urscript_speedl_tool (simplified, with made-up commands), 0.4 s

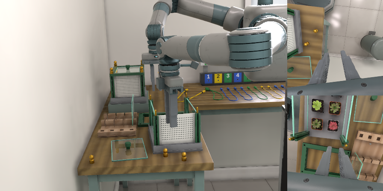R 44 376 1579, -1 100 0, -100 -1 -3, 20. L 77 392 1135, 0 100 1, 24 1 -97, 33. Base. Camera 586, -1 25 97, 100 5 0

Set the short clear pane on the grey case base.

right: speedl(in_tool([-0.176, 0.148, 0.063, 0.00, -0.01, 0.02]), a=5)
right: rq_move(215)
left: speedl(in_tool([0.000, 0.000, 0.000, 0.00, 0.00, 0.00]), a=5)
left: rq_move(190)
set_base([0.000, 0.000, 0.000])
